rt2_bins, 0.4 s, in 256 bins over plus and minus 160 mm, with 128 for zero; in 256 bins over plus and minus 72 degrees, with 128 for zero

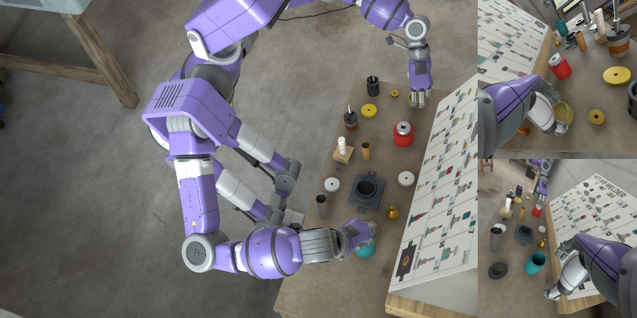R 472 -294 184, 1 0 -100, 50 87 1, 72, tips 15 3 124, 24 90 126, 7 90 126, -10 40 66. L 498 292 28, 1 -1 -100, -34 94 -2, 42, tips 15 -16 125, 24 -73 125, 6 -73 125, -10 -41 65. Base. Camera 709 -817 1527, -38 42 -82, 91 35 -23

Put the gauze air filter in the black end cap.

0 128 128 128 128 128 128 64 128 128 128 128 128 128 128 128 128 128 128 128 128 128 130 128 128 128 184 128 126 127 127 131 128 128 131 128 128 128 126 128 128 128
